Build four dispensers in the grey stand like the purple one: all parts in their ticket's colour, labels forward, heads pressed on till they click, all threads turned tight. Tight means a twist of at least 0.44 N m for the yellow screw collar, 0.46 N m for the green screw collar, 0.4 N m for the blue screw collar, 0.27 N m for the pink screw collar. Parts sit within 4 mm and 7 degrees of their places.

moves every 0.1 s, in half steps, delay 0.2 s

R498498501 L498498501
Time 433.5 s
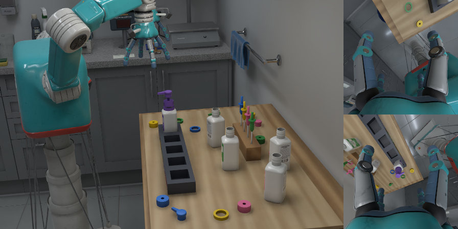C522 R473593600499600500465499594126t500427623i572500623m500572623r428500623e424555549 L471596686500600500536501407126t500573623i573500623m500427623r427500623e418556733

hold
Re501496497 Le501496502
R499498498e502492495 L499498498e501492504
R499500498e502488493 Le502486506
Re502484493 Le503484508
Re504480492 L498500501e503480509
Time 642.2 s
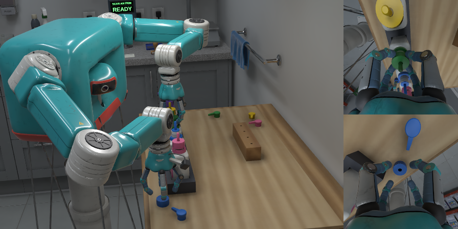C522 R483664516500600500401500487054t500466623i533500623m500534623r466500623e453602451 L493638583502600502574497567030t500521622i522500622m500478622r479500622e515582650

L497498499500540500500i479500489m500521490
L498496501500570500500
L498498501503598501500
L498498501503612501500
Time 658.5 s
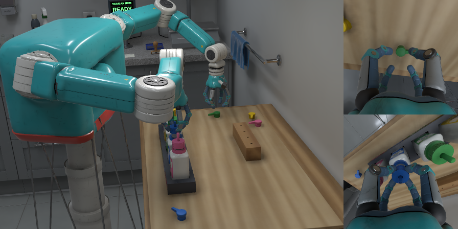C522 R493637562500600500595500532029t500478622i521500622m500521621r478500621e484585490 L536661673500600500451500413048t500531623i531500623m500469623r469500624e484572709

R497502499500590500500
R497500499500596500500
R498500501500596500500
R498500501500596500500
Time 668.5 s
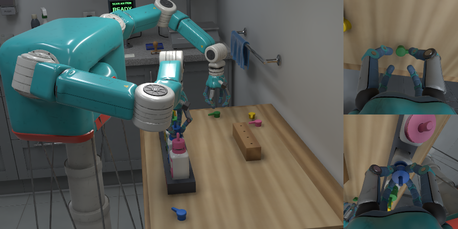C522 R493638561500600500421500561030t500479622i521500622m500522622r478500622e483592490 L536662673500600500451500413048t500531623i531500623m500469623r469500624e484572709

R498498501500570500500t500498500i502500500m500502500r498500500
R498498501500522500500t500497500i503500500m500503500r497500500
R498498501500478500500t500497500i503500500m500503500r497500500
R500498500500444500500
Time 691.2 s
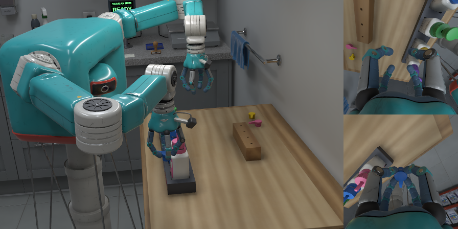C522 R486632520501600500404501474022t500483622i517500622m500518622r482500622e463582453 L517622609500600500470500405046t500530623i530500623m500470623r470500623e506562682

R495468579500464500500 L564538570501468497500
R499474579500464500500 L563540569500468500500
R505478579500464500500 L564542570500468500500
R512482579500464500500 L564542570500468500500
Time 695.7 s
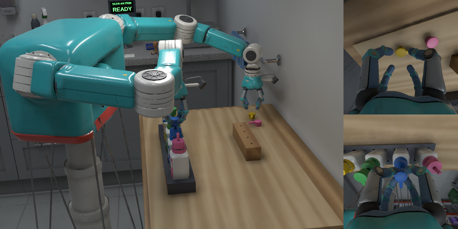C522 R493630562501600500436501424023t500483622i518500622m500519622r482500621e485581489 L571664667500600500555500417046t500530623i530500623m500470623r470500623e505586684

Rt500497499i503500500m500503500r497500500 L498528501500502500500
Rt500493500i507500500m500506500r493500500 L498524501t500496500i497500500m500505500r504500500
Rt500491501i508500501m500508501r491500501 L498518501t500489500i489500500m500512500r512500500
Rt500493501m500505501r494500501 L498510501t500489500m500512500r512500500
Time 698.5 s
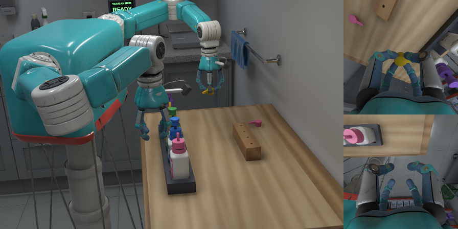C522 R480615497501600500435501424041t500473623i528500623m500527623r472500623e438568438 L522629630501600500481501402022t500518622i518500622m500483623r483500623e496563696

R485518424 L416474439498540501500e526484461
R490512448 L419476440500540500500e532488452
R491508469 L419478442501538502500e535492443
R495502487 L428480448501532502500
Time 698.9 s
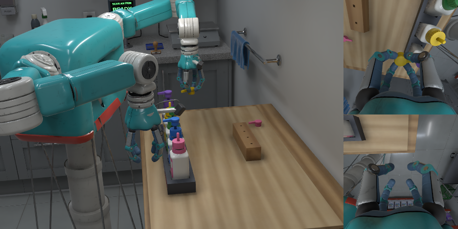C522 R477619481501600500435501424041t500473623i528500623m500527623r472500623e421564433 L504624616501600500453501412022t500518622i518500622m500483623r483500623e502560688

R499498496 L441484455500526500500
L457488471500514500500
L472492482
L487496492498500501500
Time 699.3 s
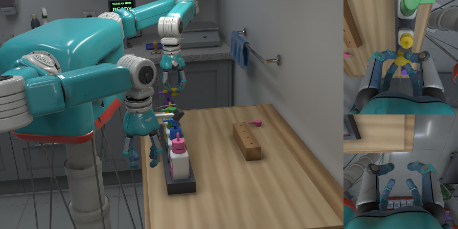C522 R476620479500600500435501424041t500473623i528500623m500527623r472500623e419564433 L491620607500600501437501422022t500518622i518500622m500483623r483500623e508559677

L495498498
L500498500
hold
hold
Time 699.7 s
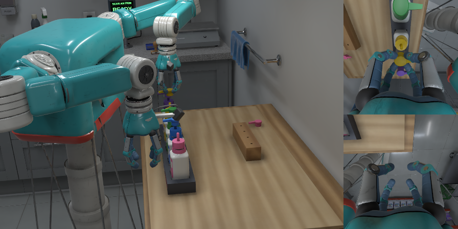C522 R476620479500600500435500424041t500473623i528500623m500527623r472500623e420564433 L490620606500600500437500422022t500518622i518500622m500483623r483500623e508559675

hold
L497506497
L497514491
L496522489
L497524491
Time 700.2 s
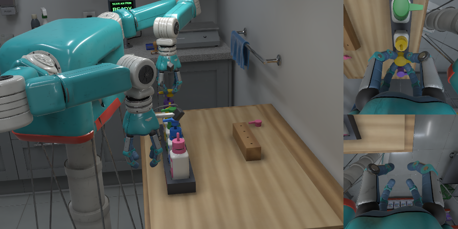C522 R476620479500600500435501424041t500473623i528500623m500527623r472500623e420564433 L490623604500600500437500422022t500518622i518500622m500483623r483500623e509560674

L498522494
L499514498
L498506501
Lt500488494m500517491r517501491
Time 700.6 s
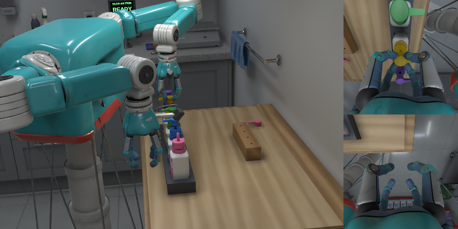C522 R476620479500600500435501424041t500473623i528500623m500527623r472500623e420564433 L490627603500600500437500422022t500518622i518500622m500483623r483500622e510563672

Lt500487493i483501492m500519490r519501490
Lt500485492i481501490m500522488r521501488
L498502501t500482489i476501485m500527483r526501483
L498506501t500474482i466501475m500536472r536500472
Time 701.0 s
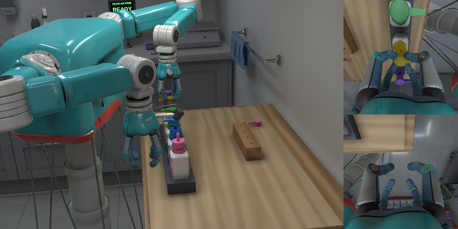C522 R476620479500600500435501424041t500473623i528500623m500527623r472500623e420564433 L490627603500600500437500422021t500517622i518500622m500483623r483500622e510563672

L498512501t500473481i465501473m500537470r536500471
L498518501
L498520501
L499524503
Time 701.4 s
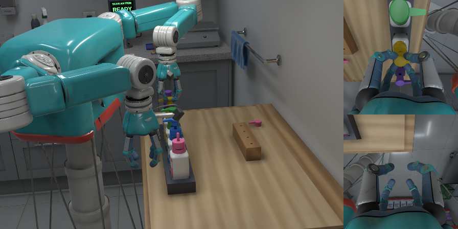C522 R476620479501600500435501424041t500473623i528500623m500527623r472500623e420564433 L490628603501600500437500422020t500517621i517500621m500483622r484500622e511564672

L499526503
L498522501
hold
hold
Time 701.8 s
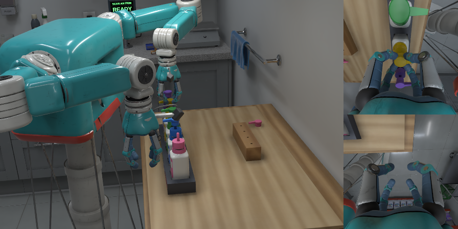C522 R476620479501600500435501424041t500473623i528500623m500527623r472500623e420564433 L490629603501600500437500422020t500517621i517500621m500483622r484500621e511565672

L499514503t500480488i472500481m500531479r529500480
L499508503t500493497i489500495m500512495r511500495
L498502501t500501500i501500500m500499500r499500500
L498498501t500502500i502500500m500498500r498500500
Lt500503500i503500500m500497500r498500500
Lt500503500i503500500m500497500r497500500
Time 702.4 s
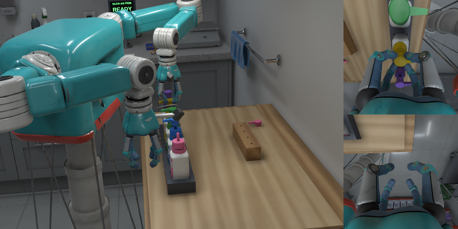C522 R476620479500600500435501424041t500473623i528500623m500527623r472500623e420564433 L490629603500600500437500422025t500519622i520500622m500481622r481500622e511565672

L498498501t500507501i507500501m500492501r492500501
Li507500501
Lt500505501i505500501
hold
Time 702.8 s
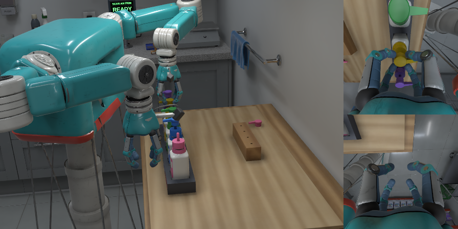C522 R476620479500600500435501424041t500473623i528500623m500527623r472500623e420564433 L490629603500600500437500422036t500525622i525500622m500475623r476500623e511565672

L498488501
L500474500t500502500i502500500m500498500r498500500
L508454505t500503500i503500500m500498500r497500500e490468508
L519440512m500498500e483456523
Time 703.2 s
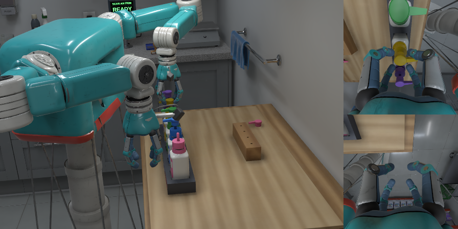C522 R476620479500600500435500424041t500473623i528500623m500527623r472500623e420564433 L490627603500600500437500422041t500527623i527500623m500472623r473500623e510563672

L540446524
L566468536
L585496546
L592518548
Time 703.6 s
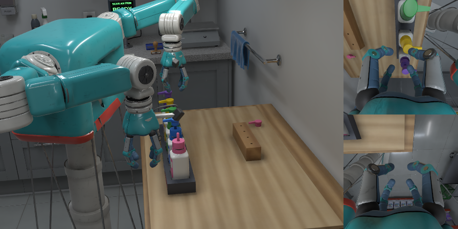C522 R476620479500600500435501424041t500473623i528500623m500527623r472500623e420564433 L499617608500600500437500422046t500530623i530500623m500471623r470500623e506557680

L592530548
L589538546
L587544547
L585546546
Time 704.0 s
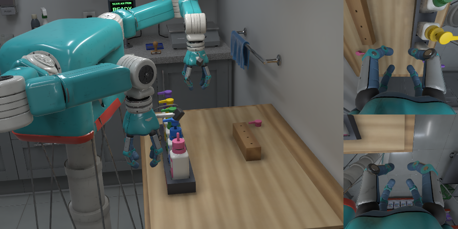C522 R476620479501600500435501424041t500473623i528500623m500527623r472500623e419564433 L521624619499600500437500422046t500530623i530500623m500471623r470500623e502562688

L584548544e499520504
L583550542
L583552542
L582554543
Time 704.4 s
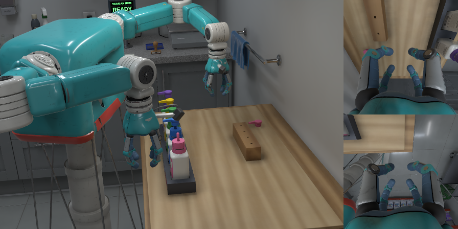C522 R476620479500600500435501424041t500473623i528500623m500527623r472500623e419564433 L537634628499600500437500422046t500530623i530500623m500471623r470500623e502567690

L582556543
L582556543
L579558542
L576558540
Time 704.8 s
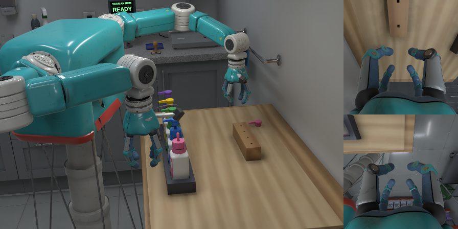C522 R476620479501600500435501424041t500473623i528500623m500527623r472500623e419564433 L557648638499600500437499422046t500530623i530500623m500471623r470500623e505575686

L569552537
L558544532
L542530523
L526518514
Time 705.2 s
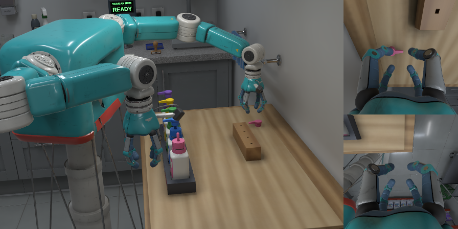C522 R476620479500600500435501424041t500473623i528500623m500527623r472500623e419564433 L570659645499600500437499422046t500530623i530500623m500471623r470500623e509584677

L513506508
L503500503
hold
hold
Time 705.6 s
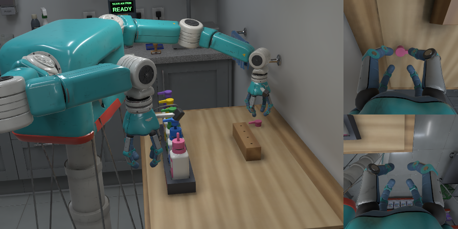C522 R476620479500600500435500424041t500473623i528500623m500527623r472500623e419564433 L574661647499600500437500422046t500530623i530500623m500471623r470500623e510587673

L498504501
L500512500499502498500
L499522498500504500500
L499526498500504500500
L497528499
